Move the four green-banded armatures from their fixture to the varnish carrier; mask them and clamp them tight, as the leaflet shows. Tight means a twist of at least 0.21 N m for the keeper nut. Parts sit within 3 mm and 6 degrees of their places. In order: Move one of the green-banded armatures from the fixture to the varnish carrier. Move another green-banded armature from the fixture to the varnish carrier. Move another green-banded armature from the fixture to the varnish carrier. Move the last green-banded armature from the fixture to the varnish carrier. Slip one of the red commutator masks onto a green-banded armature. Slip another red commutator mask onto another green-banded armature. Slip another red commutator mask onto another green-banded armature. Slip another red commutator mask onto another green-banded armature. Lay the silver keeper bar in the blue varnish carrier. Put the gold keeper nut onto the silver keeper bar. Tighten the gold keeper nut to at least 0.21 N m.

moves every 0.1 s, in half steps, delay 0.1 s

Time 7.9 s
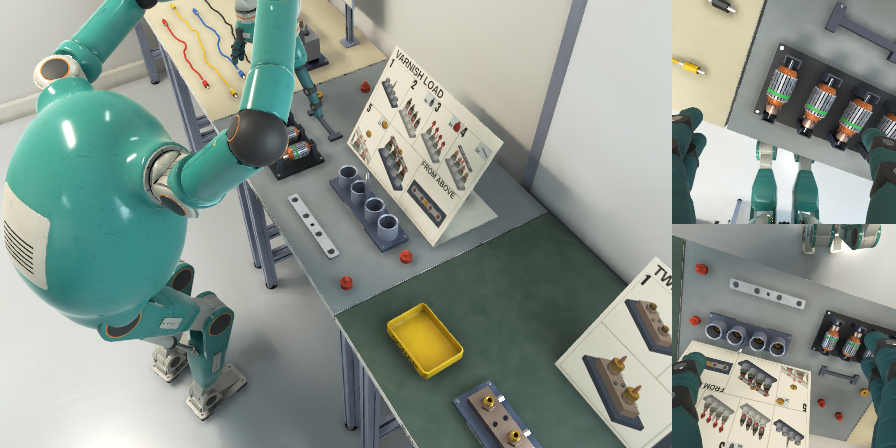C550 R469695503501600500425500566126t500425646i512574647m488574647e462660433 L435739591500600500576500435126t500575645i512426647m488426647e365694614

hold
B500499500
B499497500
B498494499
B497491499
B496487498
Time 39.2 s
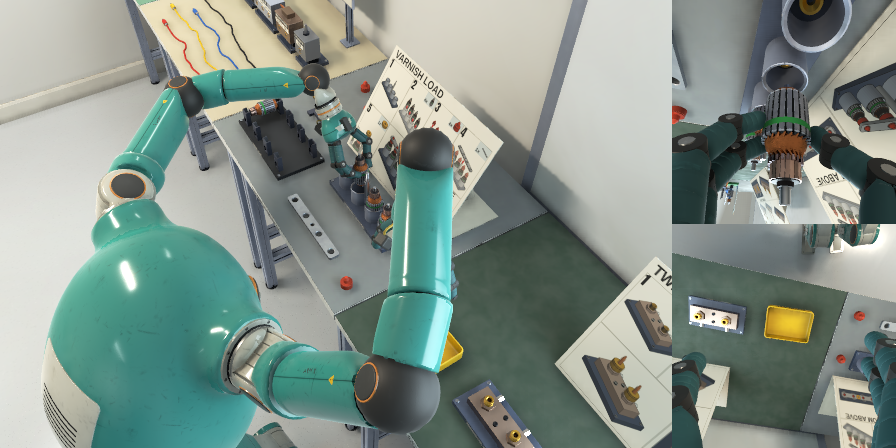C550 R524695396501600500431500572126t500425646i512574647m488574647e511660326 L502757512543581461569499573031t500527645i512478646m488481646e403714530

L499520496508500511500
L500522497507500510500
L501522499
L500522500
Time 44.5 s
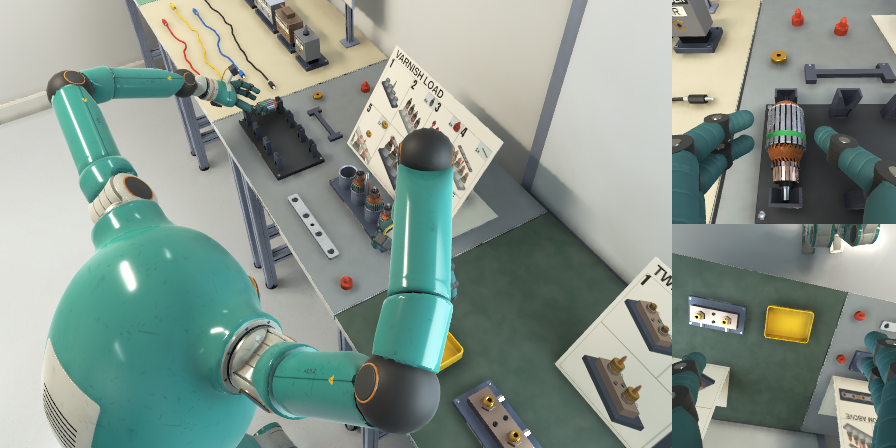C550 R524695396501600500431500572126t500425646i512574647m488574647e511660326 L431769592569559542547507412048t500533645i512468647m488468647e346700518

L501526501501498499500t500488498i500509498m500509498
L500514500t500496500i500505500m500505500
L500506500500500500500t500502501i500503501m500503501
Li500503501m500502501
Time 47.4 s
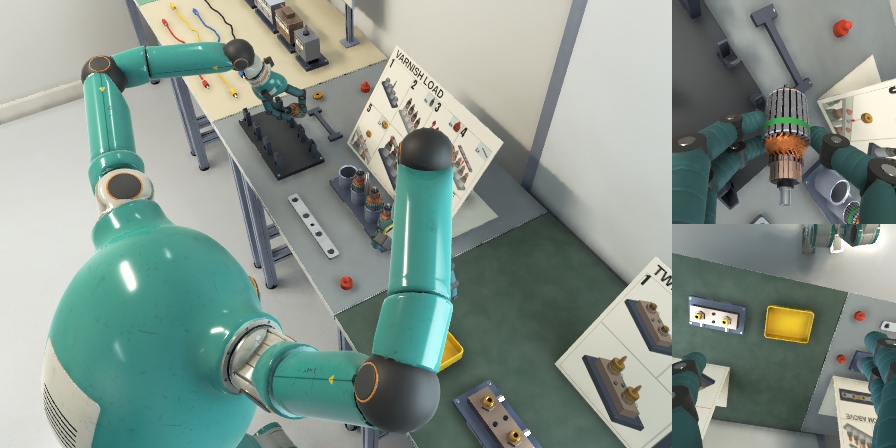C550 R524695396501600500431500572126t500425646i512574647m488574647e511660326 L461753561543588519590457495031t500527645i512478646m488480646e364697525

L571492430451456498500
L571494430452458497500
L568496433452458497500
L563498436452456497500
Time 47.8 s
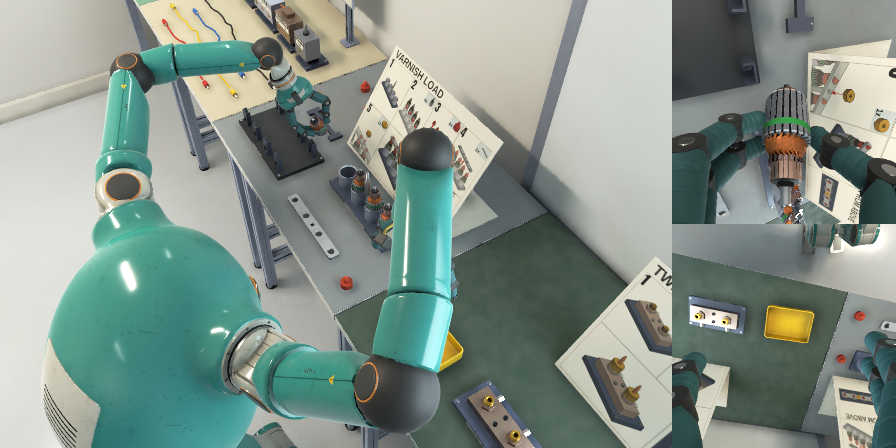C550 R524695396501600500431500572126t500425646i512574647m488574647e511660326 L477752545542591499584462540031t500527645i512478646m488480646e378697528

L556504440452456497500
L550512445452458497500e535512502
L544518451453460498500e528512503
L536518459459464498500e520516503
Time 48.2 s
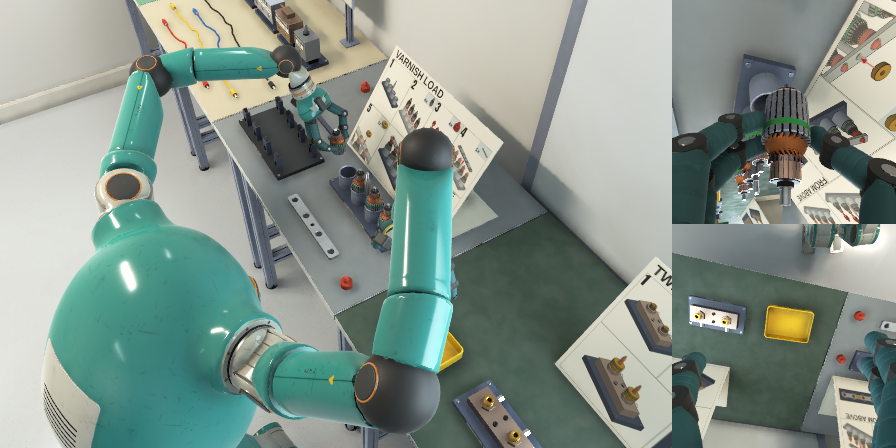C550 R524695396501600500431500572126t500425646i512574647m488574647e511660326 L489754532546587480564483575031t500527645i512478646m488480646e388700530

L524514471470472498500e507510501
L514506480482482498500e507506501
L506502492
L500502497497500500500
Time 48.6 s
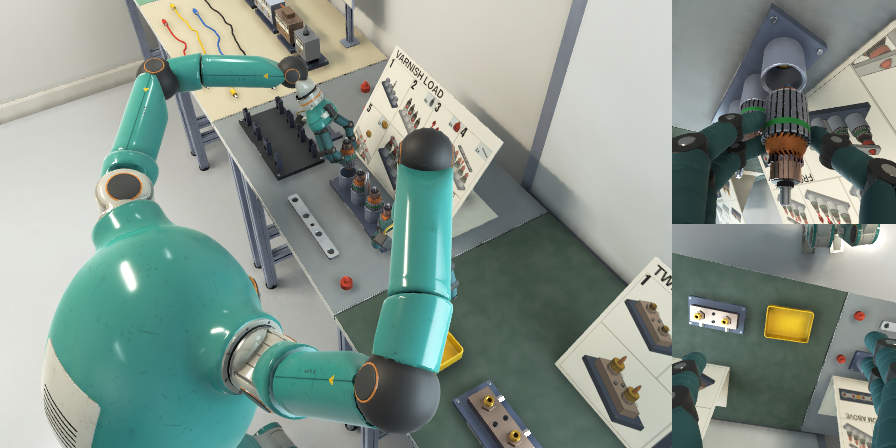C550 R524695396500600500431500572126t500425646i512574647m488574647e511660326 L494757526551582473549499587031t500527645i512478646m488480646e391702530

L500496500499500499500
hold
hold
L499510499503500506500
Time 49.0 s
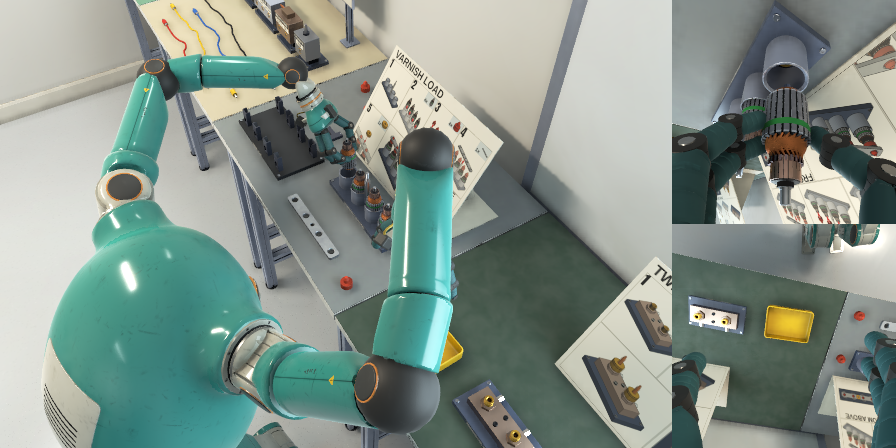C550 R524695396501600500431500572126t500425646i512574647m488574647e511660326 L494757526551581472549499587031t500527645i512478646m488480646e391703530

L499522499507500510500
L500524497506500509500
L500522497
L499522499501500501500
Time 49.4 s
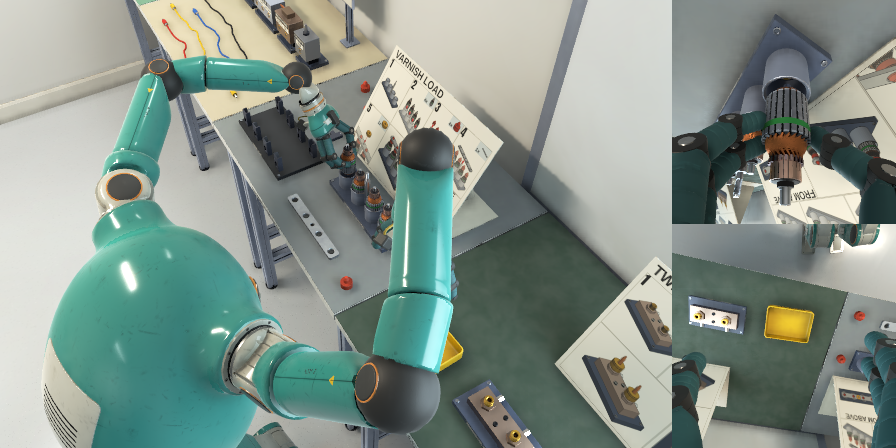C550 R524695396501600500431500572126t500425646i512574647m488574647e511660327 L494761525547585475549499587031t500527645i512478646m488480646e393703530

L499522501
L499518501
L500518500
hold
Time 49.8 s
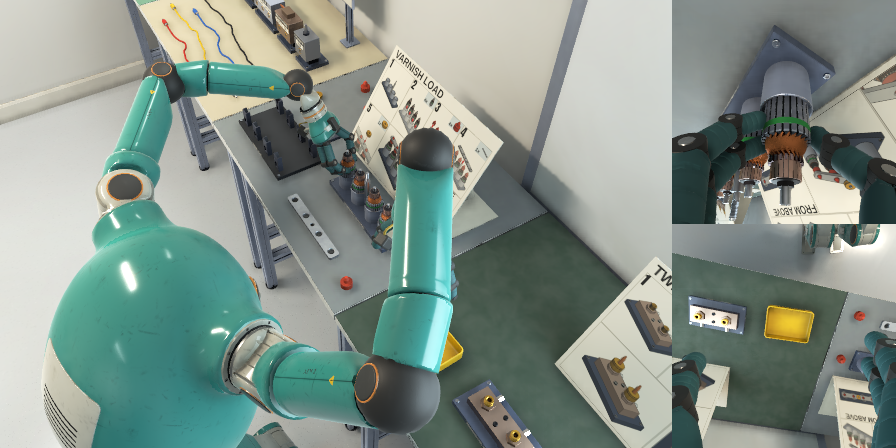C550 R524695396501600500431500572126t500425646i512574647m488574647e511660326 L494766525546585475549499587031t500527645i512478646m488480646e394705530

hold
L499498501
hold
hold
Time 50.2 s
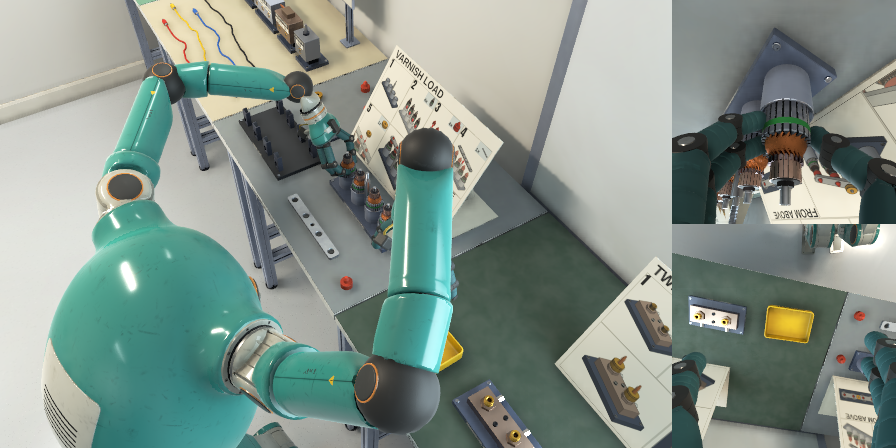C550 R524695396501600500431500572126t500425646i512574647m488574647e511660326 L494767525546585475549499587031t500527645i512478646m488480646e394705530

hold
L500502500t500486495i500512496m500511496
Lt500501500i500501500m500501500
L500502500t500501500i500499500m500499500
Lt500502500i500497500m500497500
L500498500t500502500i500496500m500496500
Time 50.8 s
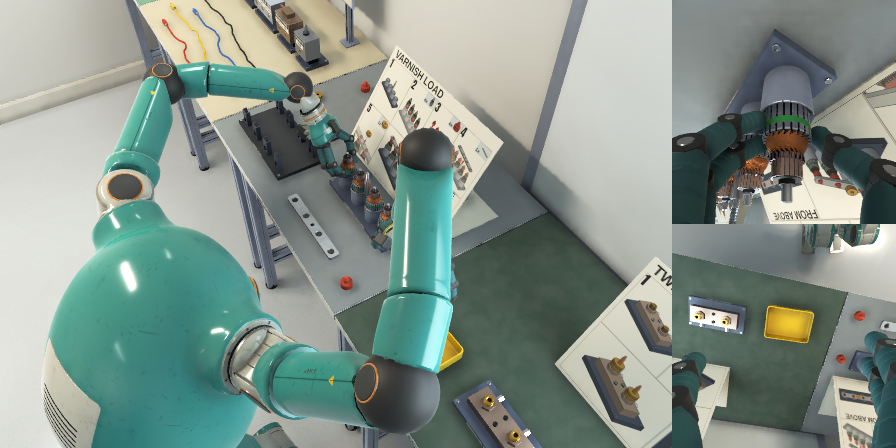C550 R524695396501600500431500572126t500425646i512574647m488574647e511660326 L494767525546585475549499587034t500529645i512477647m488479646e394706530

L499494501t500507500i500491500m500489500
L490486504t500506500
L479476510t500502500
L465458515
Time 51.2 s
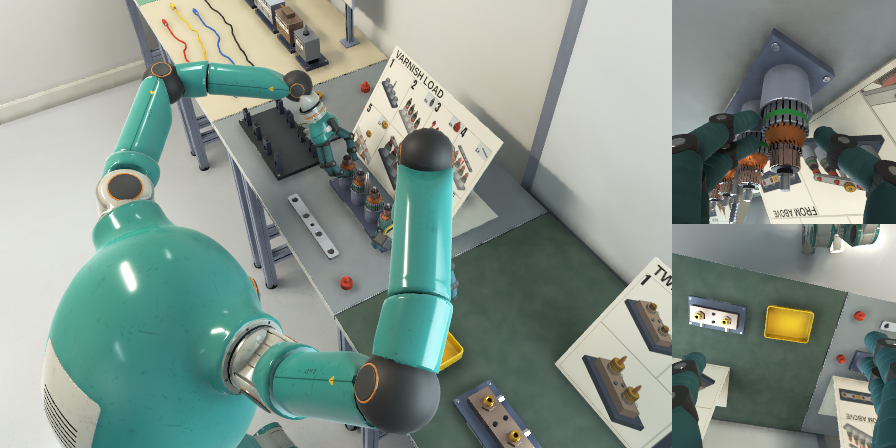C550 R524695396500600500431500572126t500425646i512574647m488574647e511660326 L493766526547585475549499587048t500535645i512470647m488470646e393705530

L460446511500500503500t500500501i500500499m500499500
L495446474504502510500t500497500i500503500m500503500
L537452432508502514500t500498500i500501500m500501500
L562460411510502516500t500496500i500503500m500503500e582458487
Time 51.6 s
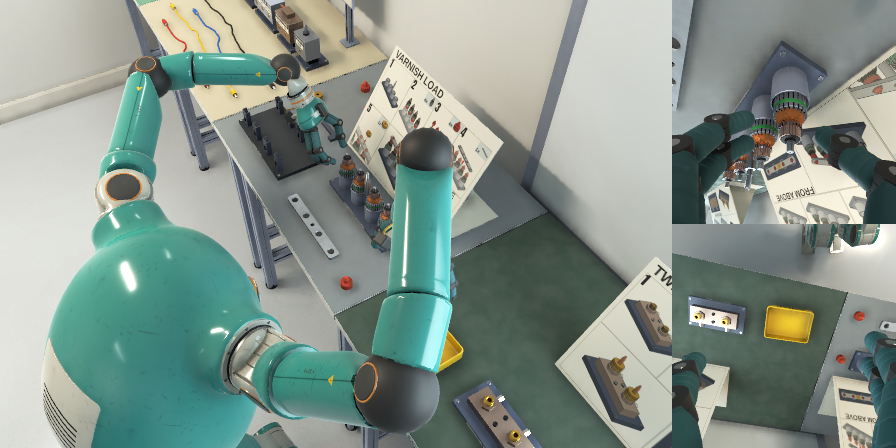C550 R524695396501600500431500572126t500425646i512574647m488574647e511660327 L488755526544587476549499587050t500534645i512468646m488468646e388700530

L566462407508500517500t500500501i500501500m500501500
L566466407510500518500t500500501i500499500m500500501
L564474409510500518500t500499500i500501500m500501500
L566484407510502518500t500499500i500500501m500501500
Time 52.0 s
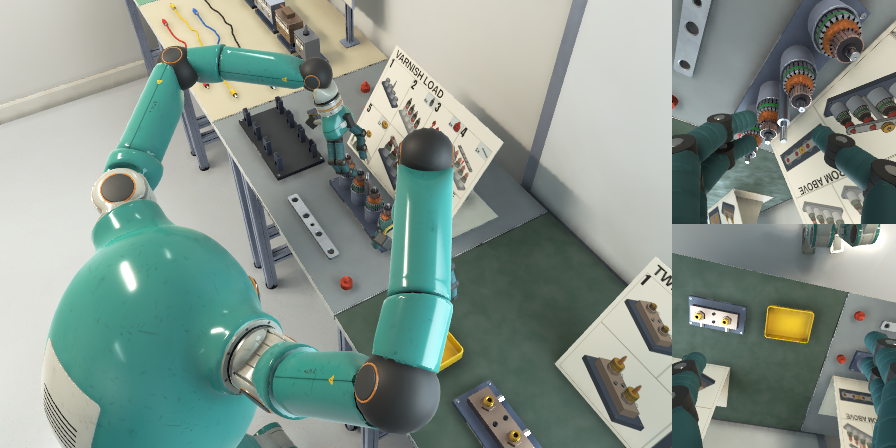C550 R524695396501600500431500572126t500425646i512574647m488574647e511660326 L501747506532593482550499587046t500532646i512470646m488470647e408691525

L566500407510502518500t500498499i500500501
L564522409511500520500t500499500i500501500
L563542413511500520500
L554562424511502517500t500499500m500501500
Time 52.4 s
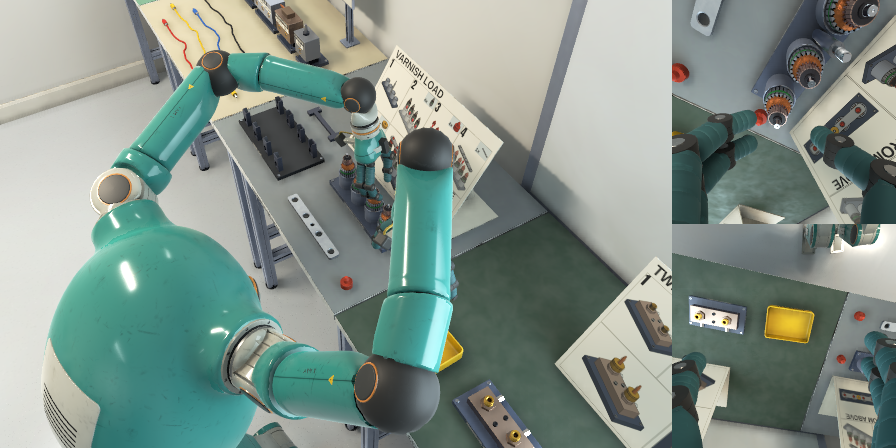C550 R524695396501600500431500572126t500425646i512574647m488574647e511660327 L515747486518598490551500586044t500531645i512470647m488470647e433688512

L547574434511502517500
L537576447508500514500t500496499i500503499m500503499
L530568459507500510500t500499500i500501500m500501500
L519552473506502509500
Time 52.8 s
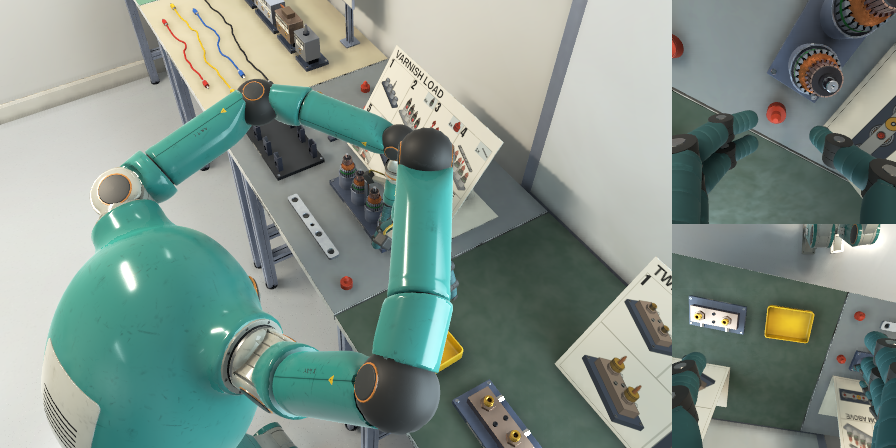C550 R524695396501600500431500572126t500425646i512574647m488574647e511660326 L524760472505600497552500586043t500530645i512471647m488471647e452695496

L511534483503502506500
L507516493501500501500
L501504499
hold
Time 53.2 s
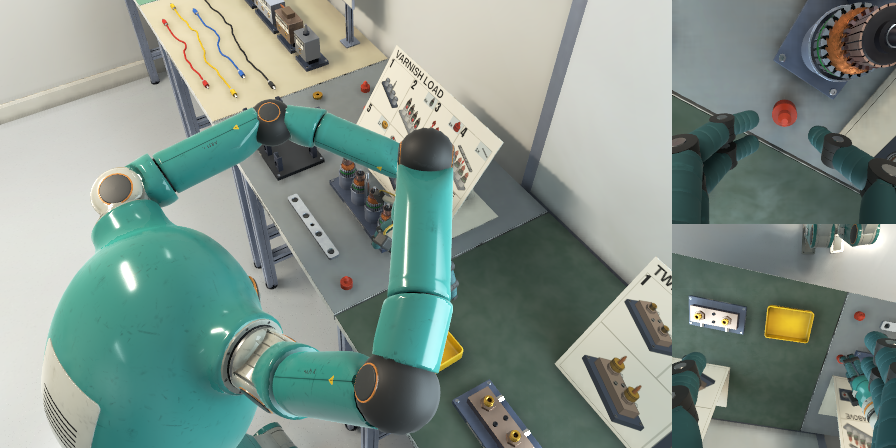C550 R524695396501600500431500572126t500425646i512574647m488574647e511660326 L528770467500600500552500585041t500529645i512472647m488472647e458700489

L500500500
L500502500
L501512501
L501526501t500499500
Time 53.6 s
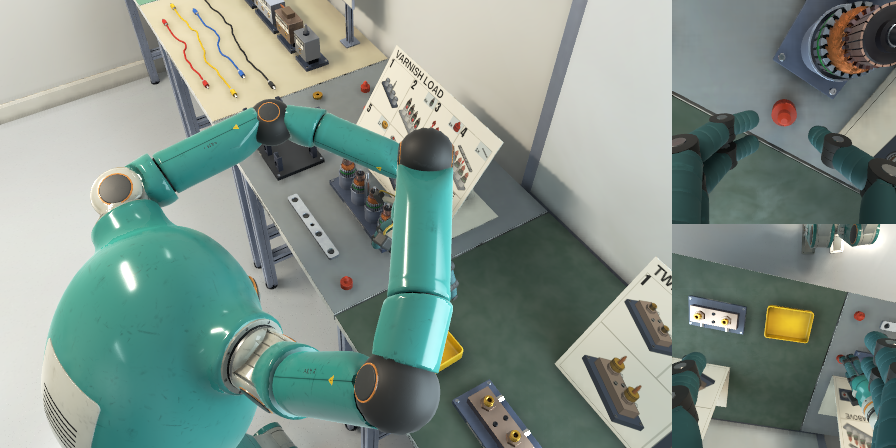C550 R524695396501600500431500572126t500425646i512574647m488574647e511660326 L528771467500600500552500585041t500529645i512472647m488472647e458700489

L501540501t500496499i500503499m500503499
L503548503t500498500i500503500m500503500
L501542501t500497500
L500528500i500502500m500502500
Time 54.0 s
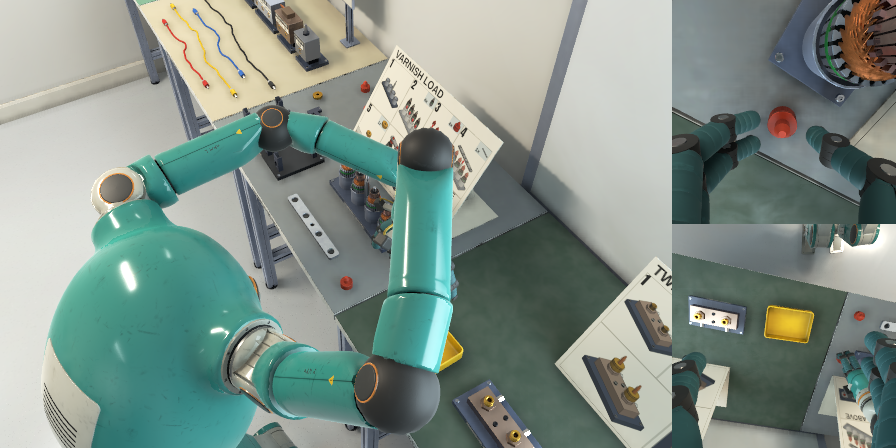C550 R524695396501600500431500572126t500425646i512574647m488574647e511660326 L528779467500600500552500585037t500527645i512473646m488473646e459705489

L500514500t500493500i500510500m500510500
L500506500t500496500m500506500
Lt500496500i500505500m500505500
Lt500496500i500503500m500504500
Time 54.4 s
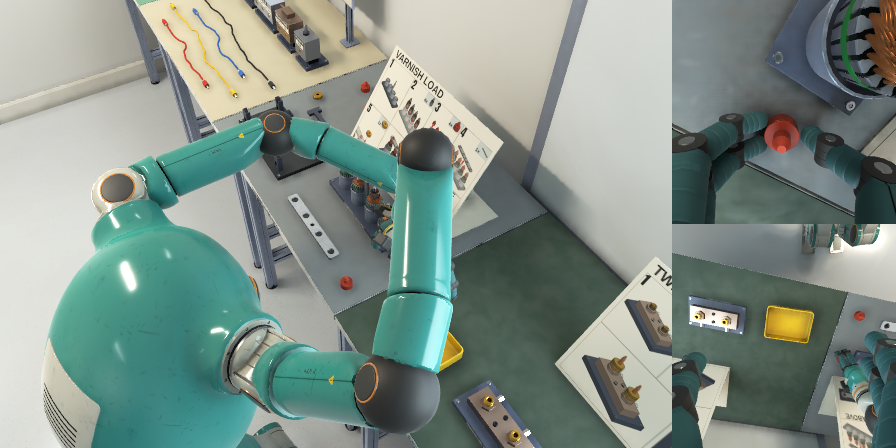C550 R524695396501600500431500572126t500425646i512574647m488574647e511660326 L528783467500600500552500585025t500522645i512481647m488480647e459707489

Lt500498500m500502500
Lt500495498i500504499m500504499
Lt500492497i500507498m500506498
hold
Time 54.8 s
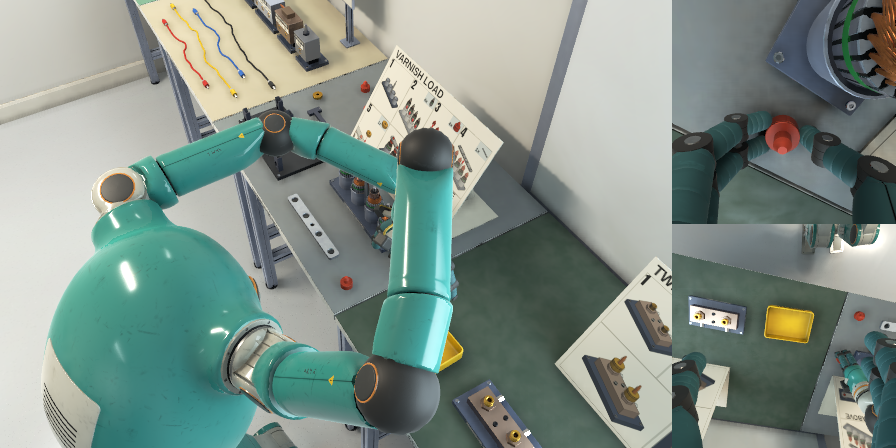C550 R524695396501600500431500572126t500425646i512574647m488574647e511660326 L528782467500600500552500585022t500520645i512482647m488481647e459707489

L501498501t500492497i500508497m500508497
L500482500t500491497
L500460500m500507498e499472499
L499430504500506500500i500507498e494454500
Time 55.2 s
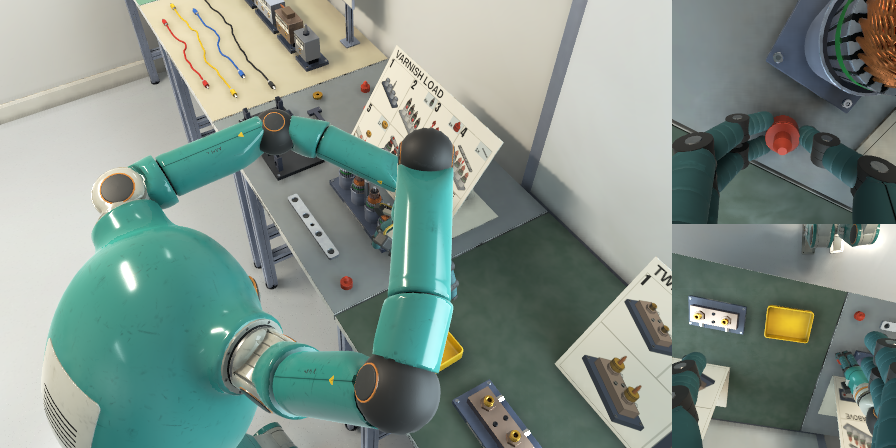C550 R524695396500600500431500572126t500425646i512574647m488574647e511660326 L528780467500600500552500585020t500519645i512483646m488482646e459706489

L493406510500516500500
L483396522499534501500
L473396541499550501500
L464416555499552501500
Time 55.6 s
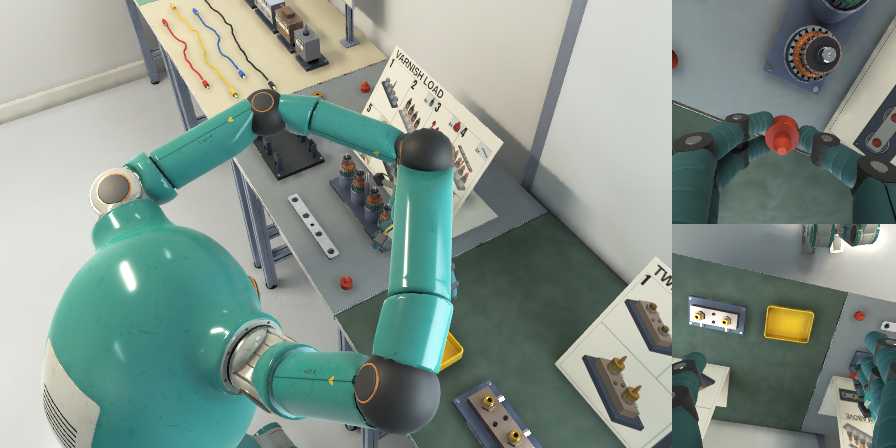C550 R524695396500600500431500572126t500425646i512574647m488574647e511660326 L526759471500600500567500574020t500519645i512483646m488482646e456695491

L463444559500546500500
L470468549500534500500
L478482532499520501500
L489494517500510503500
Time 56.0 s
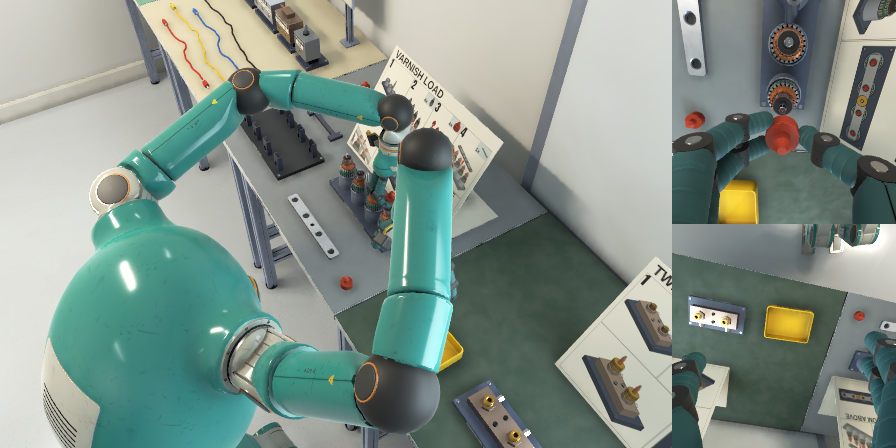C550 R524695396500600500431500572126t500425646i512574647m488574647e511660326 L519748482500600499586500550020t500519645i512483646m488482646e447689500

hold
hold
hold
L500514500
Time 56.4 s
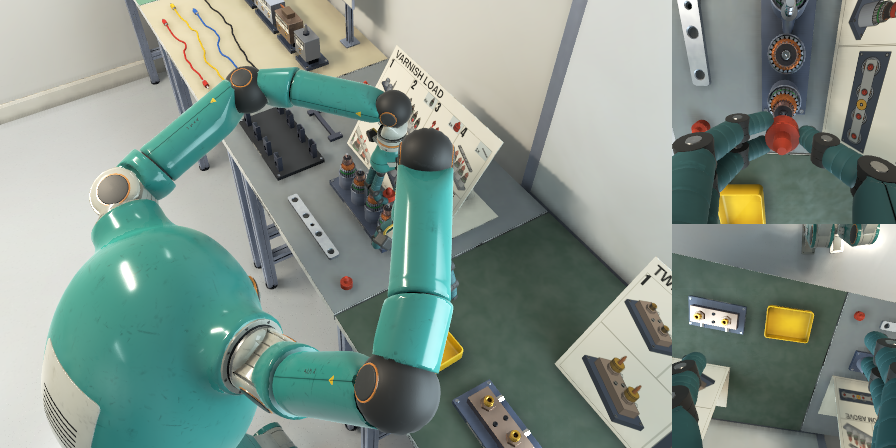C550 R524695396501600500431500572126t500425646i512574647m488574647e511660326 L518748484499600499588501548020t500519645i512483646m488482646e446689501

L499528501499500499500
L499534501
L501530501
L500528500
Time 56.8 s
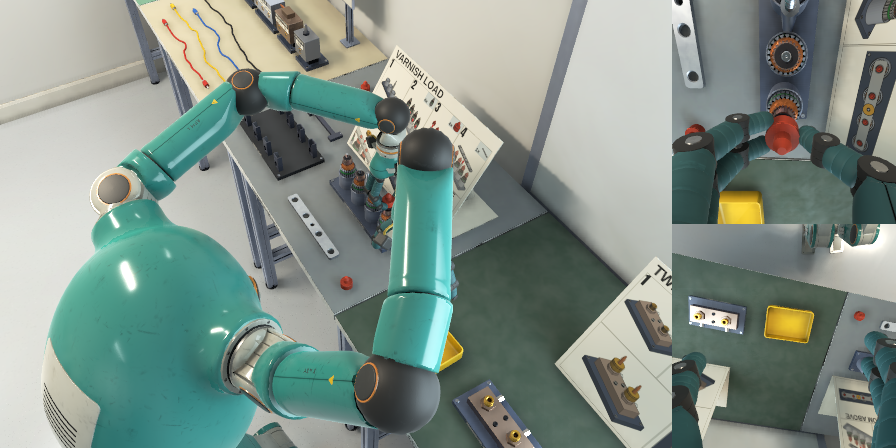C550 R524695396501600500431500572126t500425646i512574647m488574647e511660326 L518753484500600499588501548020t500519645i512483646m488482646e446691503

L500524500
L501520499
L501516499
L501510499
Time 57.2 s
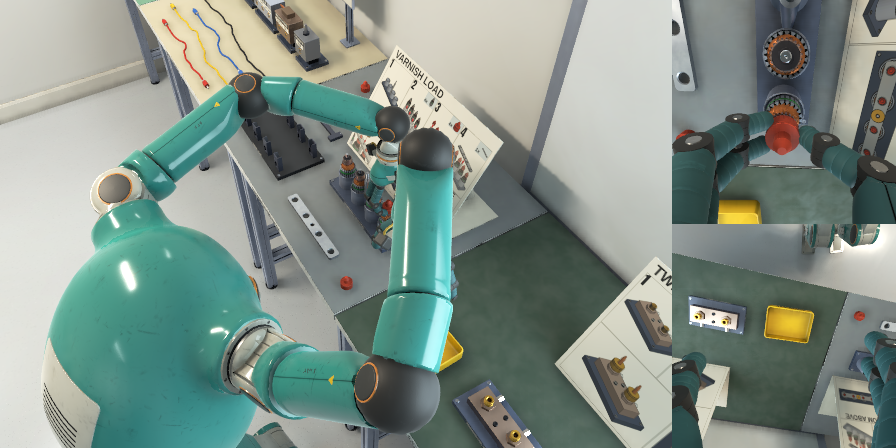C550 R524695396501600500431500572126t500425646i512574647m488574647e511660326 L518758484500600499588501548020t500519645i512483646m488482646e446694503

hold
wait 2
Lt500496499i500504499m500504499
L500498500t500501500i500501500m500501500
L500496500t500502500i500498500m500498500
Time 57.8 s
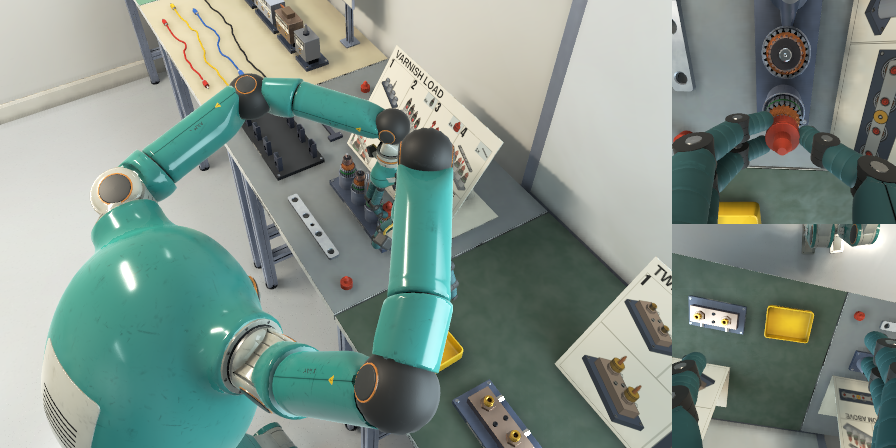C550 R524695396501600500431500572126t500425646i512574647m488574647e511660326 L518759484500600499588501548020t500519645i512483646m488482646e446694503

L500494500t500502500i500497500m500497500
L500482500t500503500i500496500m500496500
L497468497t500507500i500492500m500493500
L485468479t500506500i500492500m500493500
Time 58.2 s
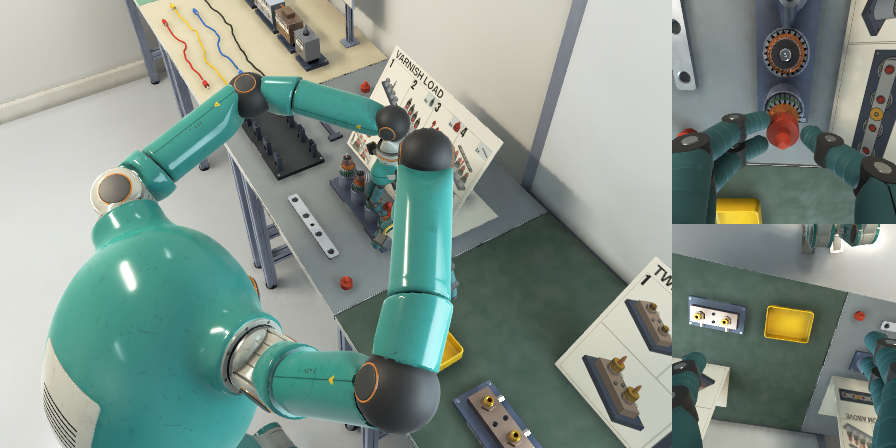C550 R524695396501600500431500572126t500425646i512574647m488574647e511660326 L518757484500600499588501548026t500522645i512481646m488479646e446694503

L469482457
L455514435
L444542417t500501500
L439554412500500500500i500499500e496500504
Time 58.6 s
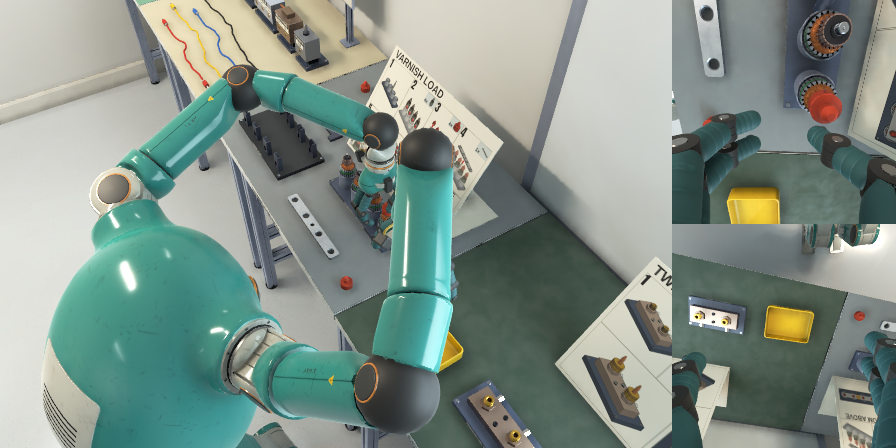C550 R524695396501600500431500572126t500425646i512574647m488574647e511660326 L510756473500600499588500548039t500528645i512473647m488473647e443690504

L440552416e504498496
L446548422500500500500
L453542432
L465534450501500501500
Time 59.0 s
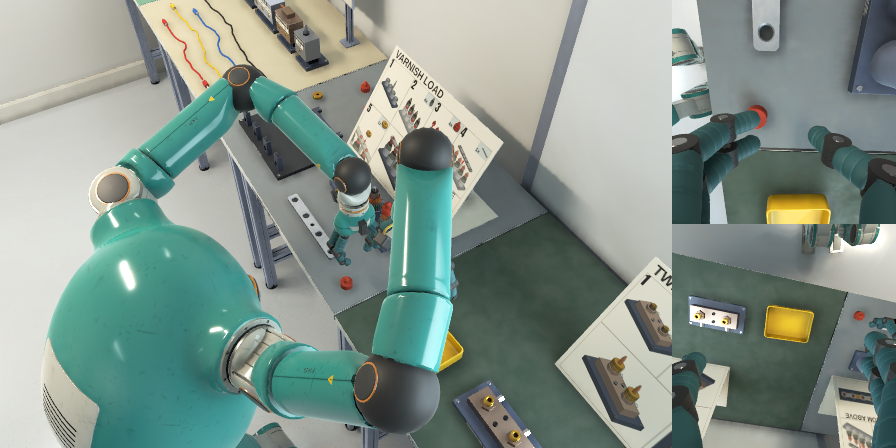C550 R524695396501600500431500572126t500425646i512574647m488574647e511659326 L498767455500600500588500548040t500529645i512472647m488473647e444690504

L478520469
L489508486
hold
hold
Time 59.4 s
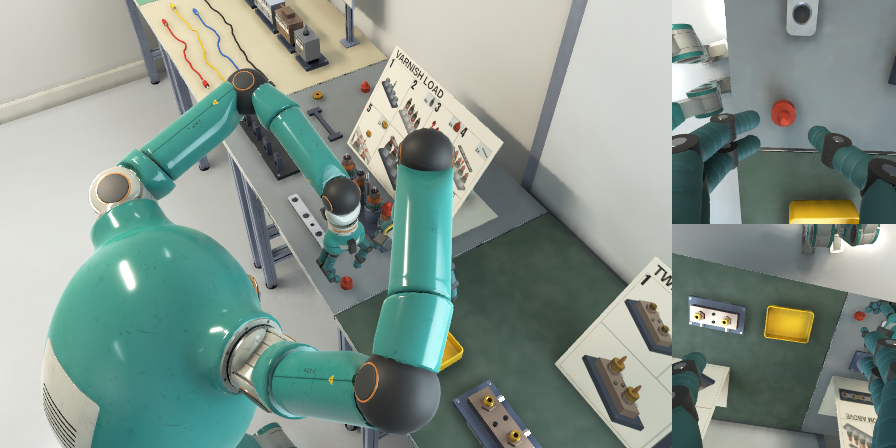C550 R524695396501600500431500572126t500425646i512574647m488574647e511659326 L493770449500600501588500548040t500529645i512472647m488473647e446691502

hold
L501514499
L503528500
L501540501t500496499i500503499m500503499
L501546501t500498500i500502500m500502500
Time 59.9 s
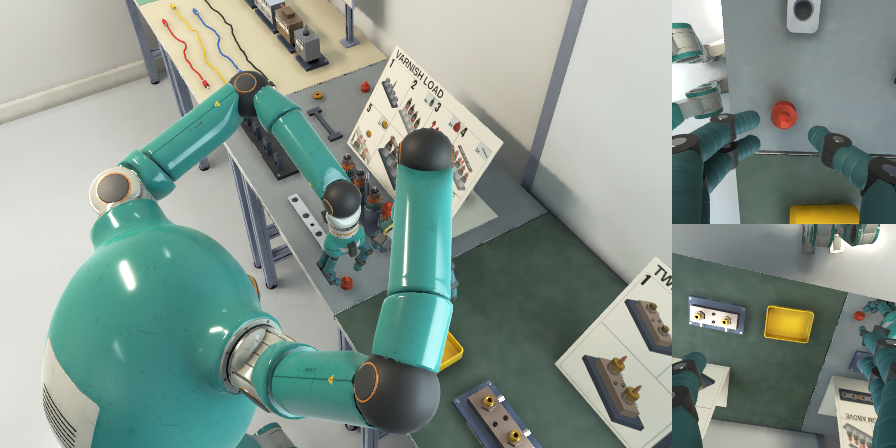C550 R524695396501600500431500572126t500425646i512574647m488574647e511659326 L493772449500600500588500548040t500529645i512472647m488473647e447693502

L501540501t500497500i500502500m500502500
L500528500i500502501m500502501
L500514500t500491500i500510500m500510500
L500506500t500498500i500502500m500502500
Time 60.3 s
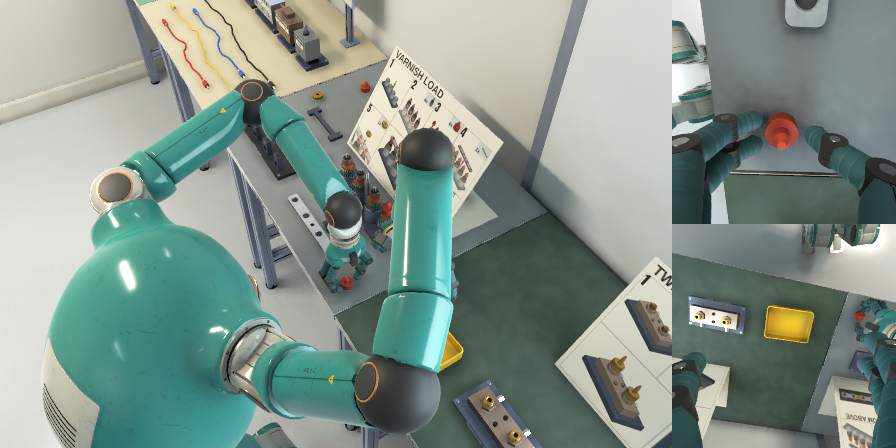C550 R524695396501600500431500572126t500425646i512574647m488574647e511659326 L494782449500600500588500548034t500526645i512474646m488475646e448698502

Lt500499501i500503500m500503500
Lt500500501i500501500
Lt500495499i500504499m500504499
Lt500491497i500507498m500507498
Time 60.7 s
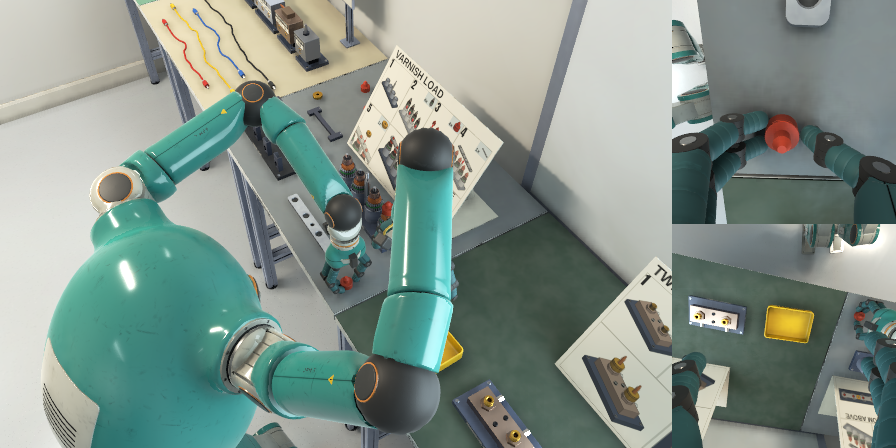C550 R524695396501600500431500572126t500425646i512574647m488574647e511659326 L494782449500600500588500548026t500522646i512480647m488480647e448698502

Lt500490497i500508498m500508498
hold
L500498500t500492497i500507498m500507498
L500484500
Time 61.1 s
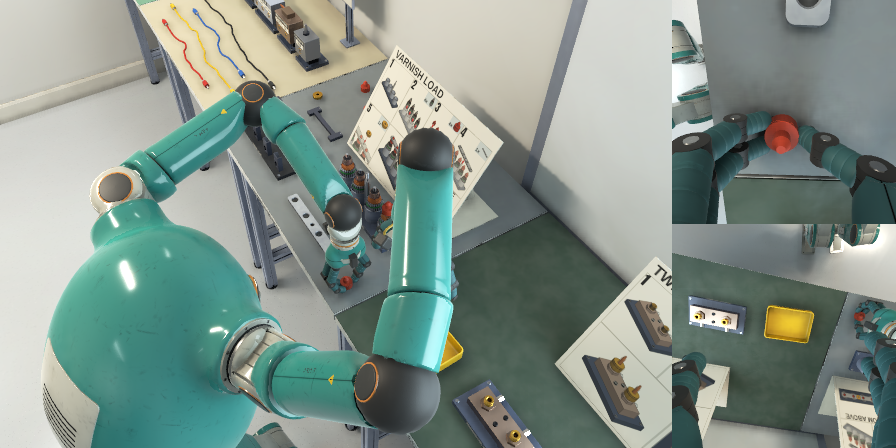C550 R524695396501600500431500572126t500425646i512574647m488574647e511659326 L494782449500600500588500548020t500519645i512482646m488482646e448698502

L500466503
L504444513
L510428530
L522430560
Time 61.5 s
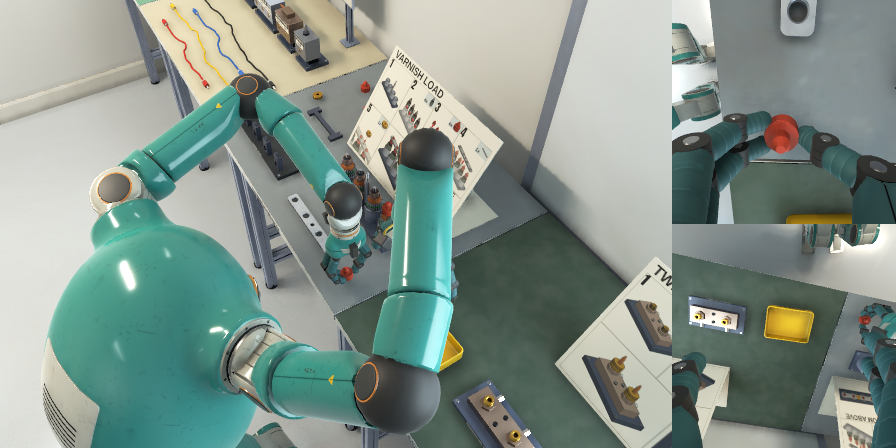C550 R524695396501600500431500572126t500425646i512574647m488574647e511659326 L494773451500600500588500548020t500519645i512482646m488482646e446694503

L530442585499500501500e464476524
L534450601
L534454604
L536454599
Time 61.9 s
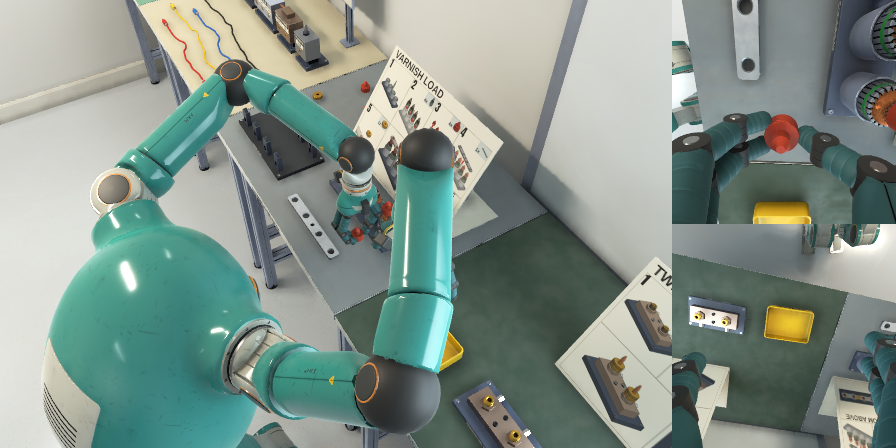C550 R524695396500600500431500572126t500425646i512574647m488574647e511660326 L500762467500600500588501548020t500519645i512482646m488482646e439689508

L534456598
L530460591500500503500
L526466578
L521476555
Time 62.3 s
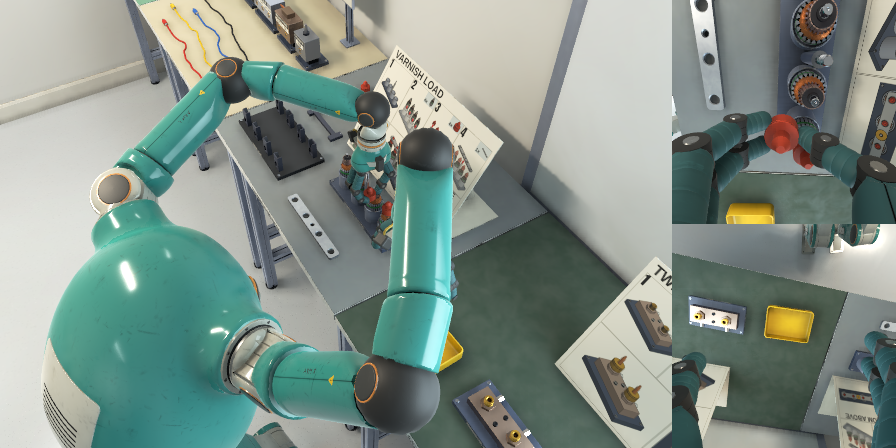C550 R524695396501600500431500572126t500425646i512574647m488574647e511660326 L508751491498600499588502548020t500519645i512482646m488482646e437689510

L512484535
L506492517
hold
hold
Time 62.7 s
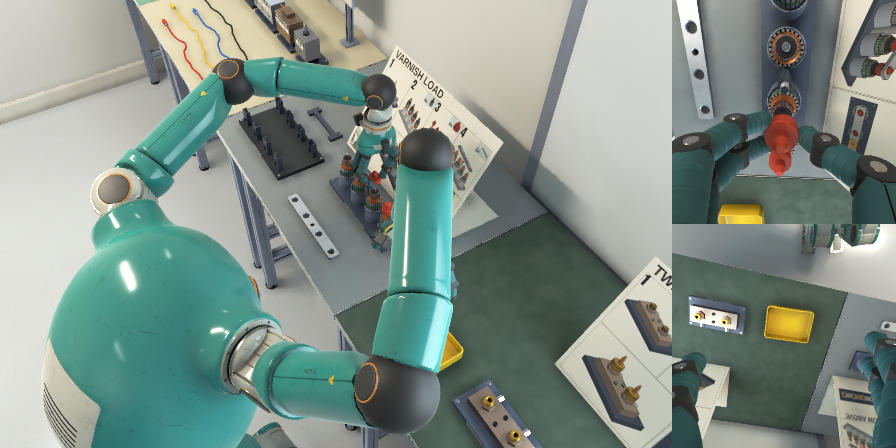C550 R524695396501600500431500572126t500425646i512574647m488574647e511660326 L511748497498600499588502548020t500519645i512482646m488482646e438689509

L501514499506498503500
L501528499508498506500
L500532497506500506500
L500530500503500503500
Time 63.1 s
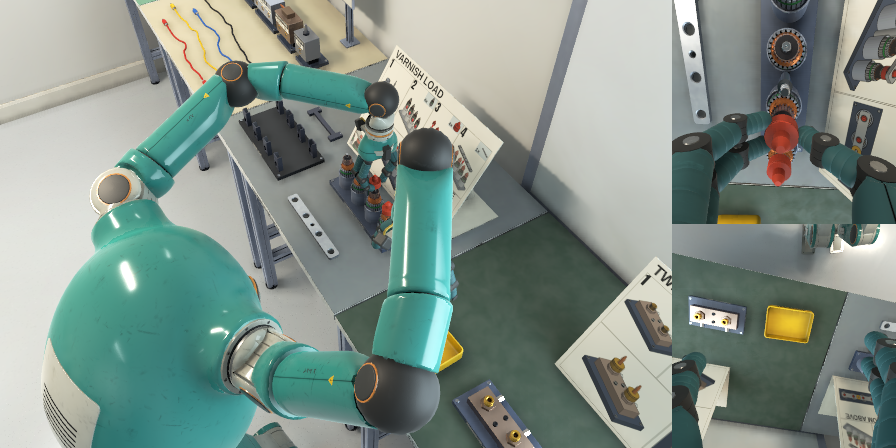C550 R524695396501600500431500572126t500425646i512574647m488574647e511660326 L511752497496600503587502549020t500519645i512482646m488482646e440690508

L500528500
L500524500
L501520499
L501518499
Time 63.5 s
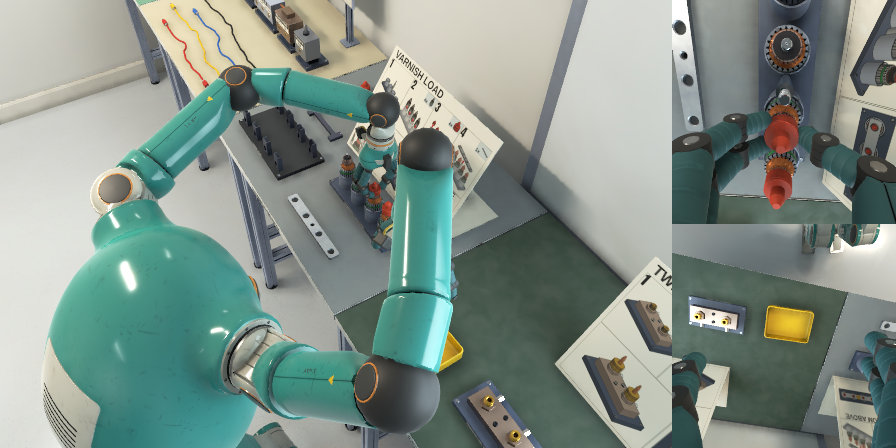C550 R524695396501600500431500572126t500425646i512574647m488574647e511660326 L511758497495600504587503549020t500519645i512482646m488482646e441693508

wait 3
Lt500494498i500506498m500505498
L500500500t500498500i500502500m500502500
L500498500t500501500i500499500m500499500
L500494500t500502500i500498500m500498500
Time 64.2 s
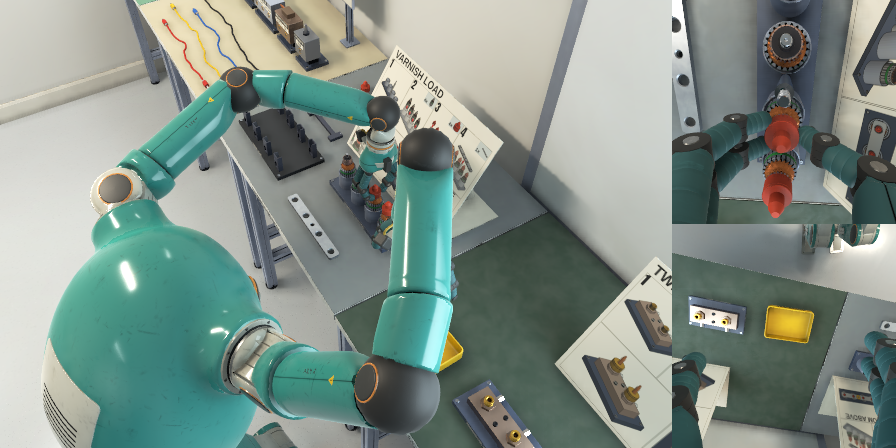C550 R524695396501600500431500572126t500425646i512574647m488574647e511660326 L511759497495600504587503549020t500519645i512482646m488482646e441694508

L500482500t500503500i500496500m500496500
L496464504t500499500i500500499m500500499
L479452518500496500500t500504500i500496500m500495500
L459448535500490500500i500496500
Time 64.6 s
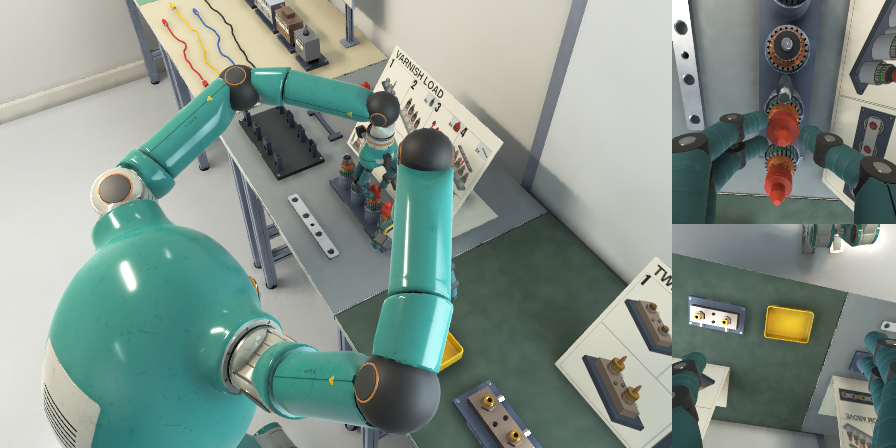C550 R524695396500600500431500572126t500425646i512574647m488574647e511660326 L511755497495600503587503549026t500522645i512479646m488480646e440692508

L433462557501484499500t500505500e426468539
L413478571500478497500t500501500i500499500
L407484577499476499500
L407488580499478499500t500500501i500499500
